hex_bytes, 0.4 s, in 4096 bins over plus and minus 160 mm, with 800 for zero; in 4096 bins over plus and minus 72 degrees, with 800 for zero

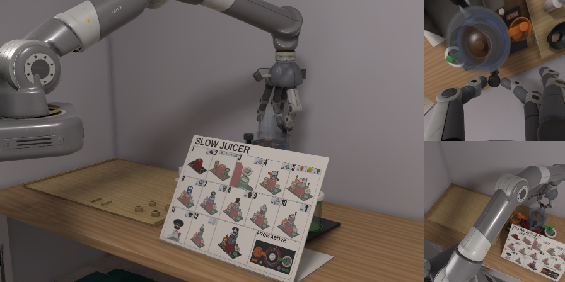R 208 312 1600, 0 100 0, -37 0 93, 27, tips 0 -27 175, 30 100 174, 0 23 177, -30 98 175. Base. Camera 595, 0 22 97, 100 2 0

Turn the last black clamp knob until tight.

8057FE7FE8038022DFCCA8008008008008B27948008137FF8008D277D800800800
